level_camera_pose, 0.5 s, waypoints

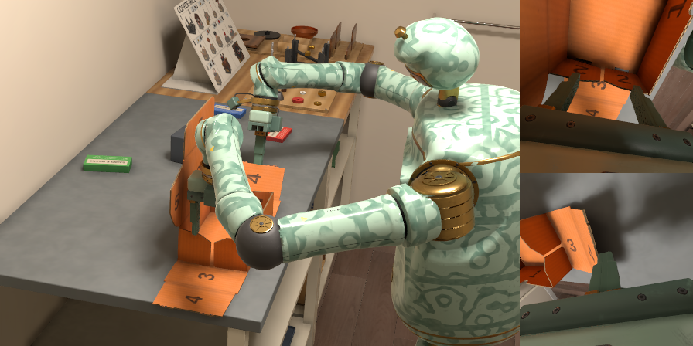R 41 842 1873, -7 93 -35, 22 36 91, 0. L -43 834 1501, 1 100 1, 98 -1 -22, 76. Base. Camera 1781, 2 42 91, 100 -5 0
R510711718493593465522536591000 L489708625501600501598499478076 B500500500

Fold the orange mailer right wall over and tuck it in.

R507699707491591458521542588000 L489711625499600501598501478075
